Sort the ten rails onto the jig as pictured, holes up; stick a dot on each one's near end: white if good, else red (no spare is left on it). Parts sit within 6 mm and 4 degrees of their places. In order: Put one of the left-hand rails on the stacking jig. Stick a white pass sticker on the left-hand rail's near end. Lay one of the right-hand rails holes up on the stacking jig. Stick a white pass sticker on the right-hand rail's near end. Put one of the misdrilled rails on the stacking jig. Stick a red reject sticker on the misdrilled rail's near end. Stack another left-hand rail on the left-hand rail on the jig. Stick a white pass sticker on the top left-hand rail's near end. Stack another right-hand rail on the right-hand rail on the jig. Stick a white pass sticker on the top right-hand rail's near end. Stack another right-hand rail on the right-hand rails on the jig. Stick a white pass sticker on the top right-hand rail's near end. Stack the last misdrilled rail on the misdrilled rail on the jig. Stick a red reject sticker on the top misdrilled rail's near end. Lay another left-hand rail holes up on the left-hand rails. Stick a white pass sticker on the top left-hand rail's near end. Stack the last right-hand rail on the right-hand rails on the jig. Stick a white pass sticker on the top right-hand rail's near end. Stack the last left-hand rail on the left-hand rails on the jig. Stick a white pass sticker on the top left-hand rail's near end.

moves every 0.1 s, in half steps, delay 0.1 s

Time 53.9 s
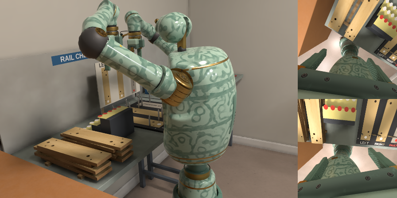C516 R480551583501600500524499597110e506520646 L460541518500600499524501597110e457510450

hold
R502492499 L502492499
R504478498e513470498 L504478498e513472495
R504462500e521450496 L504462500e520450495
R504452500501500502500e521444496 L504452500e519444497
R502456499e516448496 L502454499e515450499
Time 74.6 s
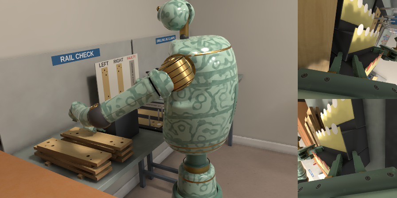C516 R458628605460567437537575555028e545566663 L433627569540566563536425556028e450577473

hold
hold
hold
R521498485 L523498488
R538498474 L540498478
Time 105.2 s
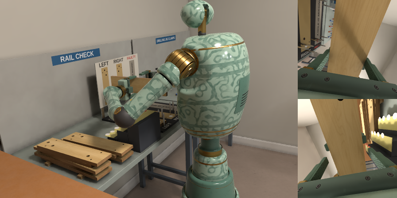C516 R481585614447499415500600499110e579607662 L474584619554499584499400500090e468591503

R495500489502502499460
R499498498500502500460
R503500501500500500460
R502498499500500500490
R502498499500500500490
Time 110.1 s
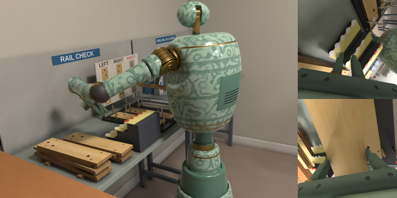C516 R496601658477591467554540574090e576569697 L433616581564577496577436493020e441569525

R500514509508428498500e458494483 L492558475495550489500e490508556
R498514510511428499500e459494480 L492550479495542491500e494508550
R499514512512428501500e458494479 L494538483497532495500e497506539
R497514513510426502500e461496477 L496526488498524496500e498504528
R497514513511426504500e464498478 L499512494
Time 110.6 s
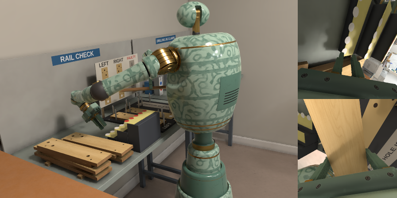C516 R496606661503595469493532595090e564567692 L430631575563570466561429465020e439570540

R496514515509426504500e469502478
R496514515509426504500e473506478 L499498498
R496514513508428507500e480512479
R494514514506428508500e486508485
R492514515505426509500e490504489
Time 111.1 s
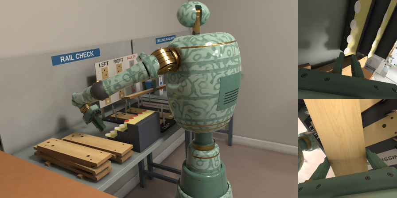C516 R494611665517597484430523568090e556569686 L429633574561570463559428462020e439571541

R492514515505426509500e495506494
R491514513503426510500e499514494
R490514512501426511500e504516496
R490512512501426511500 L502498499500502500500
R490514512499426512500
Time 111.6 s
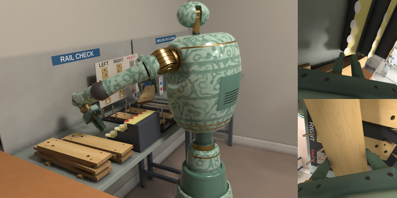C516 R492615669514599499401514504090e554572684 L429633575561570463559428462020e439571541

R490514512496426511500
R490514512496428509500
R489512510496430509500
R492510506496438506500
R494508505496448504500e503522483
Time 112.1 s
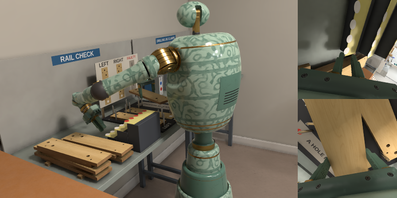C516 R488620673504600502422504438090e557581679 L429633575561570462558428462020e439571541

R496506504496462504500
R498504501497474504500
R500500500498488501500
hold
R500496500500500500500
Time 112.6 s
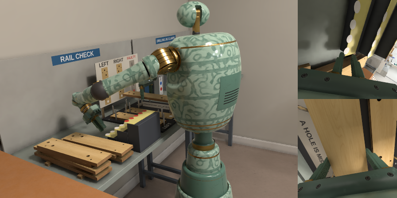C516 R487622674500600500446500416090e557585677 L429633575561570462558428462020e439571541

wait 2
R501498497
hold
R502508499 L504504498499500498500
R504528498 L509514495496498496500
R504548498 L513520495495498494500
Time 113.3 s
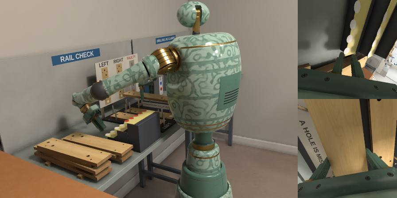C516 R487623674500600500446500416090e557586676 L430633574561569462558428462020e439571542

R502558499 L513520495495500491500e502506517
R503562501 L514516493e499502507
R503562501 L513512491499500498500e500500496
R502556499 L512506492e500498491
R502546499 L508500494e498494492
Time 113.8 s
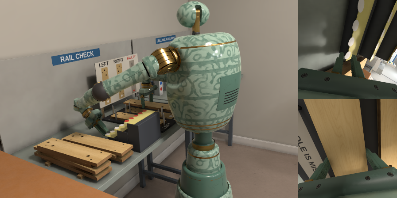C516 R487639674500600500446500416090e559593671 L433638573565564460554424465020e439573544

R502538499 L507496496
R500528500 L504490498
R500516500 L502488499
R502504499 L504488498
L504492498
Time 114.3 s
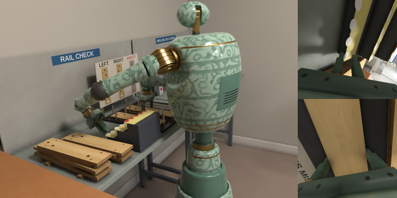C516 R487649674500600500446500416090e560595669 L434637572565565460554424465020e439571542

L502496499
hold
L502498499
L502498499500500500480
hold
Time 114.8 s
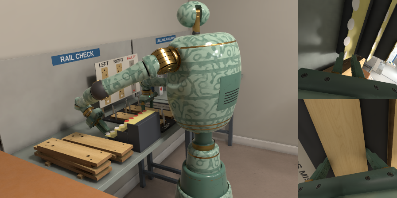C516 R487649674500600500446500416090e560595669 L435636572565565460554424465020e439570541

hold
hold
hold
hold
R502498499500500500519 L498486501505500509500
L498470501511500517500
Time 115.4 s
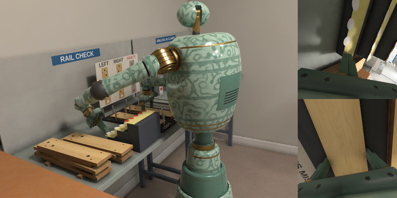C516 R487649674500600500446500416090e560595669 L435636572565565460554424465000e439570541

L501458502513494522500
R502496499 L504452504513486522500
R500476500 L513442507511474521500
R500450500 L522434512509462518500
R503426501 L530430516507452519500
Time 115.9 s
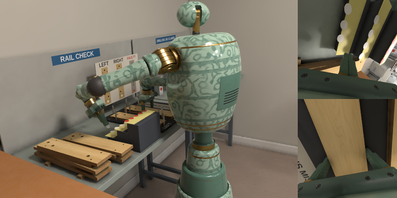C516 R487647674500600500446500416107e560594669 L436624573554580474572440465000e439561525

R507414505 L539432523505446518500
R521412523 L553450538503442514500
R536418545 L565474554502440508500
R549428562e539458568 L576496567500438504500
R559436573e550452573 L580506574500438500500
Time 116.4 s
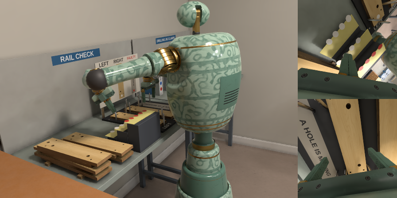C516 R493623680499600500446500416109e565586682 L450610583546588506588453509000e443551511

R560442570e555446569 L582510578500438500500
R554450562e550446560 L578510579500438500500
R542460548 L575512578500438500500
R529472535 L572514580500438500500
R515484517 L566512583500438500500
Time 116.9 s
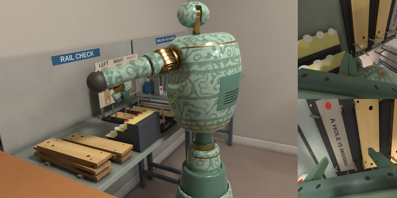C516 R506611696500600500446500416109e576576694 L469613602537589527572454552000e441555515

R504496504 L564510582500438500500
L563510580500440500500
L564512578500442500500
L562510565501448502500
L558506549501456502500
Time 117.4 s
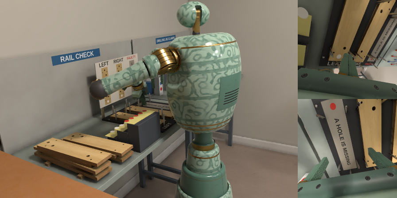C516 R508609698500600500446500416109e577574696 L487616623518589541533455583000e439570539

L562504525500466500500
L561502505500476500500
L538502496
L514500497
hold
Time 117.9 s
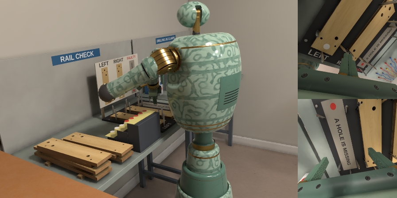C516 R508609698500600500446500416109e577574696 L502617629506590544509456589000e443579559

hold
hold
hold
R502498499500510500500 L515502512500502500500
R502498499500524500500 L533506530501504502500
R501500502500536500500 L548508547501508502500
